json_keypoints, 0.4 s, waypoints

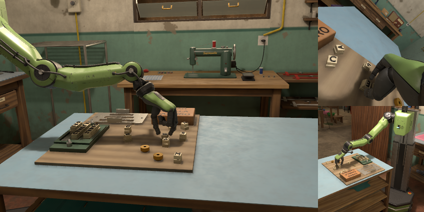R 661 -434 45, -6 -10 -99, 87 -50 0, 15, tips 15 26 124, 15 68 125, 7 44 74, -10 40 66. Base. Camera 431 -1369 407, 21 94 -27, 97 -23 -3
{"arm": {"points": [668.2, -423.0, 164.2, 646.4, -425.7, 44.9, 676.5, -443.2, 44.9], "thumb": [14.5, 25.9, 124.4], "index": [15.2, 67.6, 124.9], "middle": [6.7, 44.0, 73.7], "ring": [-9.6, 40.3, 66.0]}, "base": [0.0, 0.0, 0.000]}

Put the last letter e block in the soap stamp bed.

{"arm": {"points": [670.5, -420.7, 156.2, 647.5, -426.9, 37.2, 678.6, -443.0, 37.2], "thumb": [14.7, 26.1, 124.4], "index": [15.0, 67.4, 124.9], "middle": [6.6, 44.1, 73.3], "ring": [-9.6, 40.3, 66.1]}}
